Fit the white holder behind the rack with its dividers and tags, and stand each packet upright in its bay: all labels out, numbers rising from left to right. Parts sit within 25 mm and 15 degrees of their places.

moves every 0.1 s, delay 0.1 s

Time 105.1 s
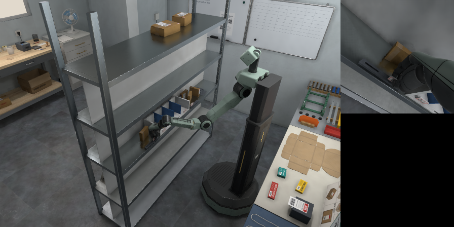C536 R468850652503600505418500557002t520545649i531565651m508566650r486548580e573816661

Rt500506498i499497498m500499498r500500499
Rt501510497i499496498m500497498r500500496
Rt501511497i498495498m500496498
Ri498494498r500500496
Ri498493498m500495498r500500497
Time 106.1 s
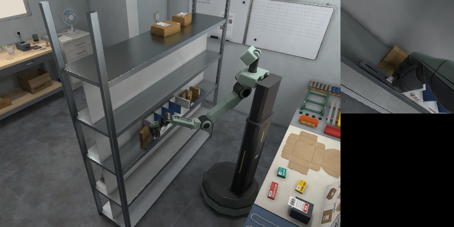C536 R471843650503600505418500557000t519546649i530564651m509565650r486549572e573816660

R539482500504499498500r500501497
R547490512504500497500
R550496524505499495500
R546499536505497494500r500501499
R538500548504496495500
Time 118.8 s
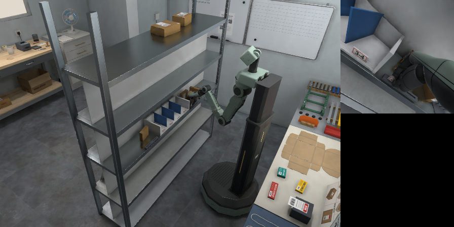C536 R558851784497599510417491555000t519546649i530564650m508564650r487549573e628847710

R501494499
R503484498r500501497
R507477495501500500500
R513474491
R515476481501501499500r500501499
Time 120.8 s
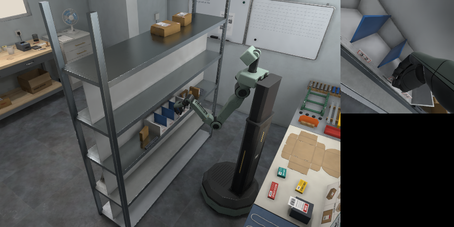C536 R523844730515596522417500556000t519546649i530564650m508564650r486551568e606843692

hold
hold
hold
R500500500500500501500
R500500501499499500500
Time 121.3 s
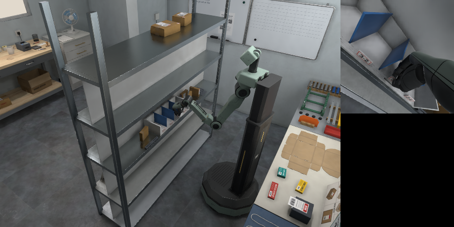C536 R521846731515596522417500556000t519546649i530564650m508564650r486551568e606843692

R500500501498497499500
R500500501497496498500
R499500500497496497500
R499500501497497497500
R500500501497497497500
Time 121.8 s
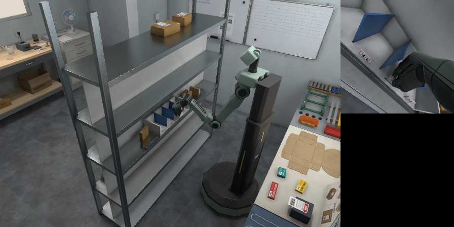C536 R521846731517597519414505551000t519546649i530564650m508564650r486551568e604842693

R500501500498498498500
R499503500
R499504500
R500504500
R500503501
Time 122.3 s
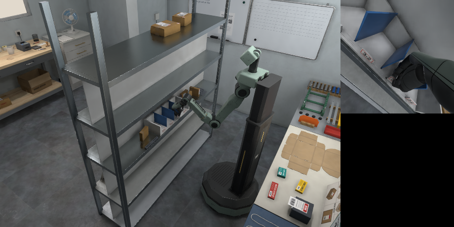C536 R520847731519597517413508549000t519546649i530564650m508564650r486551568e603842694

R498501502
R497500502
R497500502
R498501502
R498501501
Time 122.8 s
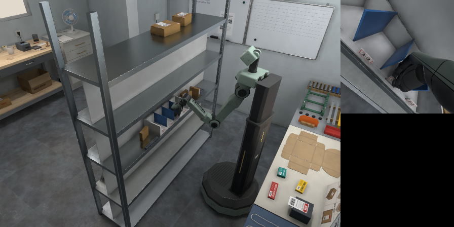C536 R519848732519597517413508549000t519546649i530564650m508564650r486551568e603841695

R499501500500500501500
R501501498501500502500
R503501496502500504500
R504501495502500505500
R504502496500500504500
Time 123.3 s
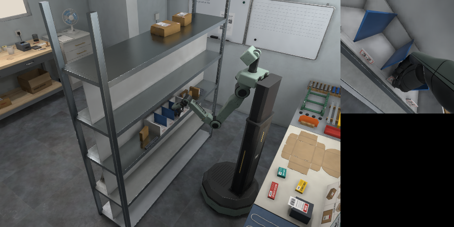C536 R520849731515597519413504549000t519546649i530564650m508565650r486551568e605843694

R501501498498500504500
R500501500495500504500
R501501501492500505500
R502502503491500506500
R502503503492499505500
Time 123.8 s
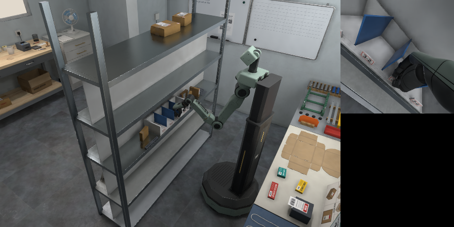C536 R520849730506599510413500549000t519546649i530564650m508564649r486551568e610844694

R502503503494500504500
R502504502
R501504501
R500502501
hold
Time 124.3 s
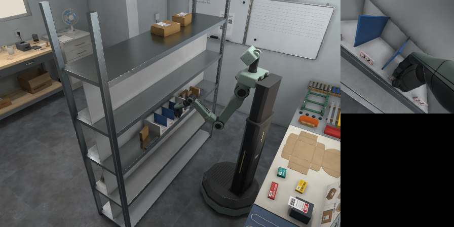C536 R521851731502600503413500549000t519546649i530565650m508564649r486551568e613846696

hold
Rt501507498i500496499m500498499
Rt500502500i500499500m500499500
Rt500499500i499500500m500501500
Ri499501500
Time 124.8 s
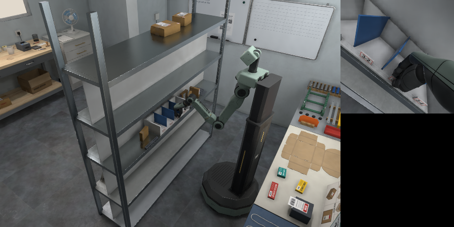C536 R521851731501600504413500550001t519545649i531565650m508564650r486551568e613846696

Rt500499499m500501499
Ri500501500m500501500
Rt500496500i500504500m500504500
Rt500493500i500508499m500508500r500498504
Rt500495500m500507500r500497507
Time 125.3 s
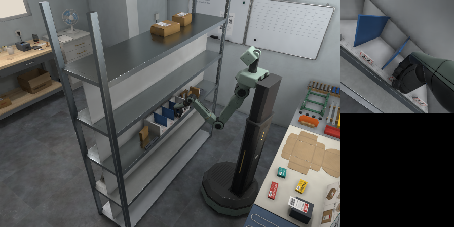C536 R521851731501600504413500549008t519541649i530569650m508568649r486551568e613846696

Rt500498500i501504500m500505501r500497508
Rr500499507
hold
Rr500501503
hold
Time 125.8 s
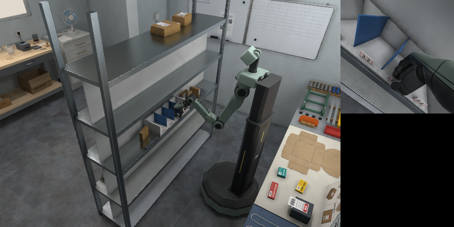C536 R521851731502600504413500549017t519538649i531574650m508574650r486548579e613846696

R500498500r500500501
R500491500
R502483499
R506478497
R509477494
R511478492
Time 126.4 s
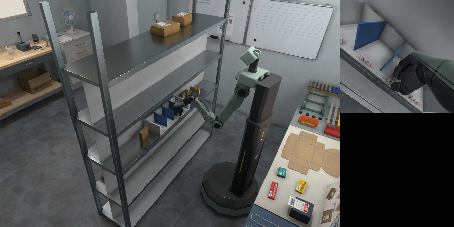C536 R522845731501600504413499549017t519538649i531574650m508574650r487548580e611844697

R511482492
R506491496
R502498499
hold
hold
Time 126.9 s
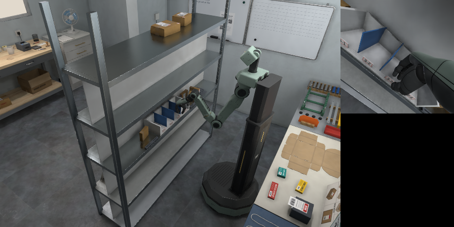C536 R526837728501600504413499550017t519538649i531574650m508574650r487548580e609844697

R509496497503499500500
R518490495507498500500
R525483505511497499500
R528479519513496498500
R525480534514496496500
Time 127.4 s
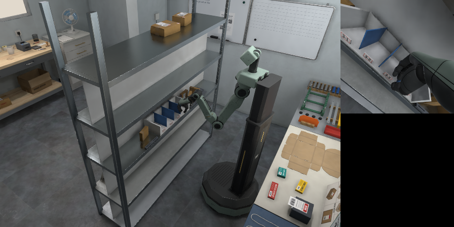C536 R533833728501599514412495547017t519538649i531574650m508574650r487548580e611845695

R519482545515496494500
R513486552515496493500
R508492555514496492500
R507496555516496492500
R508498555518495493500
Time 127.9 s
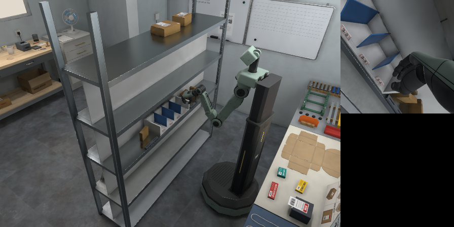C536 R543824754509591539408493537017t519538649i531574650m508574650r487548580e610843702

R509499554518495493500
R510501554517495493500
R508506552516495492500
R506511548514496493500
R502514534510497495500
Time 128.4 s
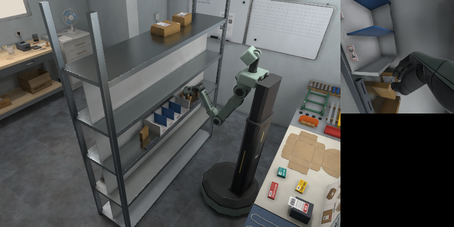C536 R548824785516573566404497527017t519538649i531574650m508574650r487548580e615844708

R500514519507498496500
R500509508
hold
R500501500
hold
